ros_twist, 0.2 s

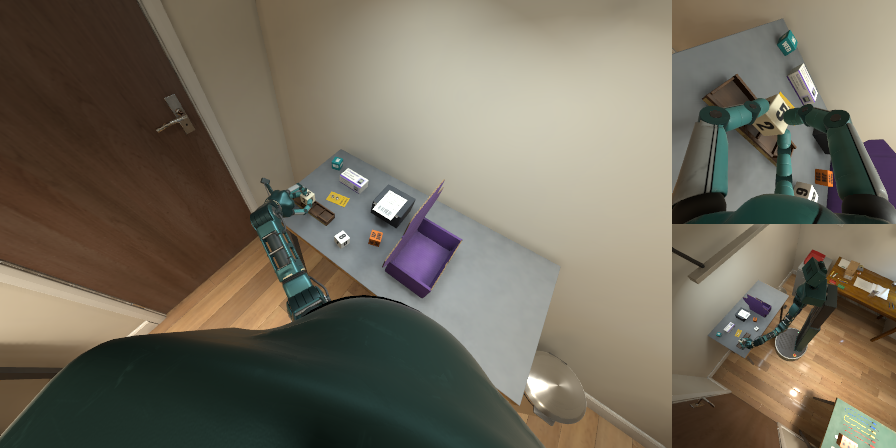R 555 330 886, 87 -27 -41, -8 -90 43, 28, tips 0 -29 152, 7 4 145, -25 15 153. Base. Head 21 57. Camera 96 26 1514, 51 20 -84, 37 -93 0

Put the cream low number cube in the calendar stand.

twist: {linear: {x: 0.003, y: 0.000, z: -0.051}, angular: {x: 0.00, y: 0.00, z: 0.00}}
gripper: {position: 0.013}
thumb: {thumb_x: 0.000, thumb_y: 0.000, thumb_z: 0.000}
index: {index_x: 0.000, index_y: 0.000, index_z: 0.000}
middle: {middle_x: 0.000, middle_y: 0.000, middle_z: 0.000}
cmd_vel: {linear: {x: 0.000, y: 0.000}, angular: {z: 0.00}}
head: {pan: 0.00, tilt: 0.00}
